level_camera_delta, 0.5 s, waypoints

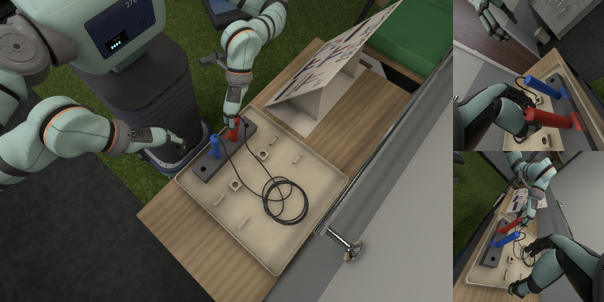R -148 483 180, 5 99 -13, 94 0 35, 60, tips 13 3 105, 20 76 106, 6 75 105. L 16 573 315, 14 99 -4, 27 0 96, 20, tips 12 -22 104, 20 -54 105, 5 -55 105. Base. Camera 1469, -1 93 36, 100 1 0

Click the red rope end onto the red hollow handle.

R499499501500500500501t500500500i500500500m500500500 L499497500500500500485t502480494i499509497m500510496 B500500500
